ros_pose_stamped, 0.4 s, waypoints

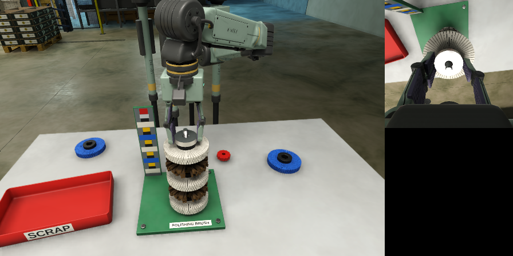R 657 -426 250, 0 0 -100, 63 77 0, 52. Base. Camera 1049 -675 563, -69 47 -54, 58 82 -3
pose: {position: {x: 0.6566, y: -0.4258, z: 0.2502}, orientation: {x: 0.336, y: 0.942, z: 0.000, w: 0.002}}
gripper: {position: 0.0519}
base: {forward: 0.0000, left: 0.0000, turn_left: 0.000}

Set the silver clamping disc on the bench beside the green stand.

pose: {position: {x: 0.6556, y: -0.4208, z: 0.3037}, orientation: {x: 0.344, y: 0.939, z: 0.000, w: 0.002}}
gripper: {position: 0.0428}
base: {forward: -0.0001, left: 0.0001, turn_left: 0.000}
